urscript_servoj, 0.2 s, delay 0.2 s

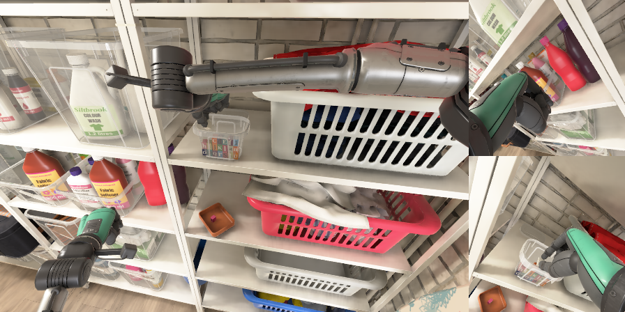R joints 112 -1 -97 88 50 -83 99, 504 161 1322, 41 7 -91, 91 -6 41, 0, tips 15 36 125, 17 55 126, 7 44 69, -10 41 61, -22 40 55. L joints -28 3 23 125 5 -33 10, 388 411 1016, 46 19 -87, -80 -33 -50, 0, tips 21 -44 80, 18 -48 125, 6 -44 75, -10 -40 66, -22 -38 60. Torso joints 453. Camera 87 17 1528, 80 15 -58, 18 -98 0
servoj([1.9503, -0.0169, -1.7012, 1.5443, 0.8751, -1.4444, 1.7324]) # right
rq_move(255) # right
set_thumb([0.015, 0.036, 0.125]) # right
set_index([0.017, 0.055, 0.126]) # right
set_middle([0.007, 0.044, 0.069]) # right
set_ring([-0.010, 0.041, 0.061]) # right
set_little([-0.022, 0.040, 0.055]) # right
servoj([-0.4863, 0.0544, 0.4063, 2.1772, 0.0793, -0.5788, 0.1679]) # left
rq_move(255) # left
set_thumb([0.021, -0.044, 0.080]) # left
set_index([0.018, -0.048, 0.125]) # left
set_middle([0.006, -0.044, 0.075]) # left
set_ring([-0.010, -0.040, 0.066]) # left
set_little([-0.022, -0.038, 0.060]) # left
set_torso([0.453])

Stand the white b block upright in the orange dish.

servoj([1.8495, -0.0577, -1.6339, 1.6045, 0.9389, -1.6308, 1.8420]) # right
set_thumb([0.016, 0.044, 0.123]) # right
set_index([0.017, 0.050, 0.124]) # right
set_ring([-0.010, 0.041, 0.062]) # right
servoj([-0.4854, 0.0554, 0.4063, 2.1743, 0.0801, -0.5776, 0.1679]) # left
set_index([0.017, -0.047, 0.125]) # left
set_ring([-0.010, -0.040, 0.067]) # left
